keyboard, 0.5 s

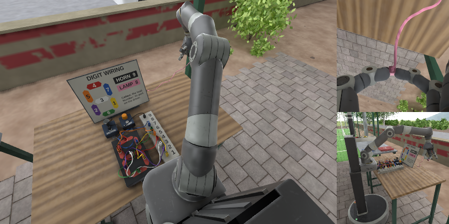R 179 490 800, 31 95 6, -65 17 74, 7, tips 0 -18 157, 30 116 164, 0 13 159, -30 121 160. Base. Head -26 53. Camera 1558, 0 80 60, 100 0 0

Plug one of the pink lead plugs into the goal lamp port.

> d46 r14 s101 k16 e5 j13 x7
